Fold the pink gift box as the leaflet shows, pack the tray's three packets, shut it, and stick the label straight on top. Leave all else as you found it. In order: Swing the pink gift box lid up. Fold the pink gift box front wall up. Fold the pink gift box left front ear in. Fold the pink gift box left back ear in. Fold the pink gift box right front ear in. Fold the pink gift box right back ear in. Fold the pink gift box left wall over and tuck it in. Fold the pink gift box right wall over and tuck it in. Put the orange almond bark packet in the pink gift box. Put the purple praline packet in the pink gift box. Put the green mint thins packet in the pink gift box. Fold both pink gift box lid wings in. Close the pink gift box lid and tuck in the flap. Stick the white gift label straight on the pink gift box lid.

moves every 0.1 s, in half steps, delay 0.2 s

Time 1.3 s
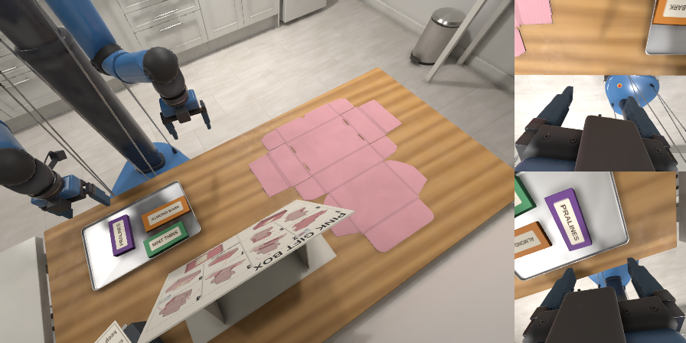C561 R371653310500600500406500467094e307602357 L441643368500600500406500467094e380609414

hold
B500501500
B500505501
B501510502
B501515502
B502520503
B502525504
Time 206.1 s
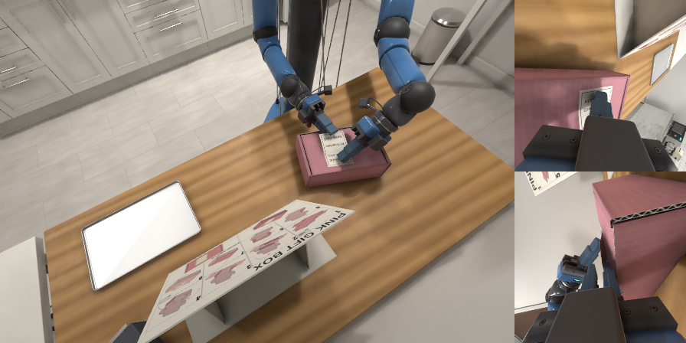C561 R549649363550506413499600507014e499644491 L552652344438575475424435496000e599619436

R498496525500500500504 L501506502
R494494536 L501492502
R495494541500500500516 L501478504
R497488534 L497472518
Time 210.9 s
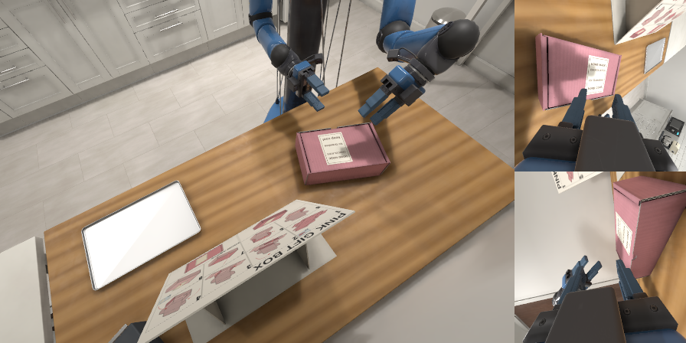C561 R542635384550507413499600507057e495639512 L567629361439575475423436495047e606626444

hold
hold
hold
hold
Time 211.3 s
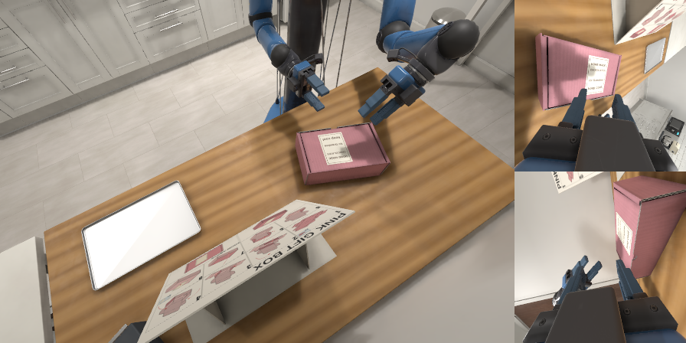C561 R542635384550507413499600507057e495639512 L567629361439575475423436495047e606626444

hold
hold
hold
hold
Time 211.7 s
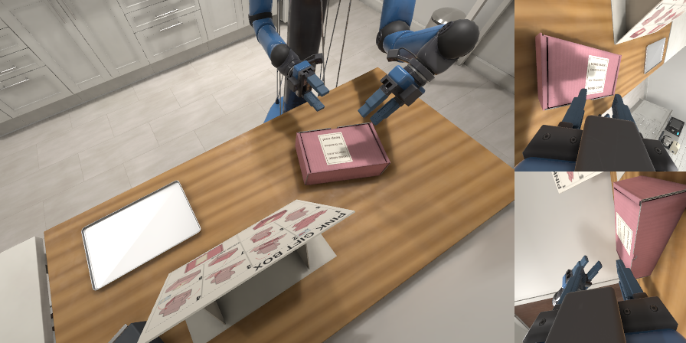C561 R542634384550507413499600507057e495639512 L567629361439575475423436495047e606626444

hold
hold
hold
hold
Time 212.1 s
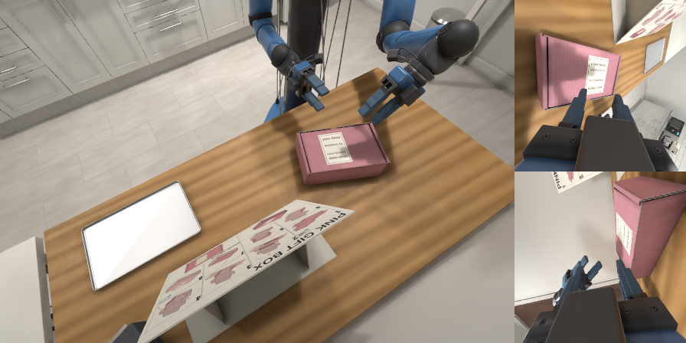C561 R542634384550507413499600507057e495639512 L567629361439575475423436495047e606626444

done
